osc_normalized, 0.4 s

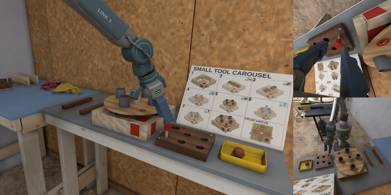R 648 -260 939, 42 -18 -89, 59 80 11, 40. Camera 102 -562 1182, 79 55 -28, 58 -82 4

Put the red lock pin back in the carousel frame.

[0.017, -0.007, -0.036, 0.000, 0.000, 0.000, 0.11]
